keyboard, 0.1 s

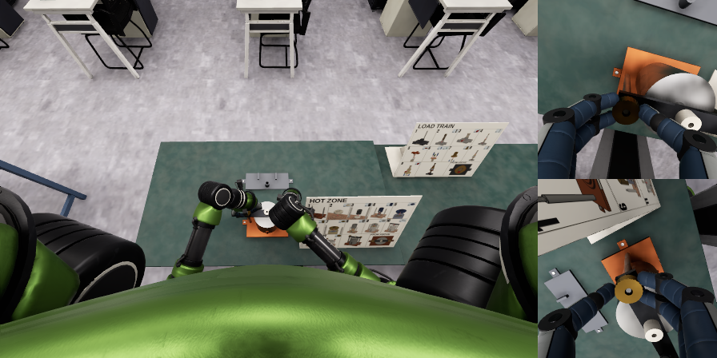R 72 774 211, 0 100 -1, -35 -1 -94, 23, tips 0 -21 146, 12 20 146, -12 19 147. L -84 775 210, -1 100 0, 99 1 17, 21, tips 0 20 145, 12 -18 146, -12 -18 146. Base. Head 0 66. Camera 968, 0 91 41, 100 0 0

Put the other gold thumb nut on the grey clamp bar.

R> e9 x2 middle 0 2 0 L> s1 e11 x14 thumb 0 3 1 index 0 -2 1 middle 0 -2 1
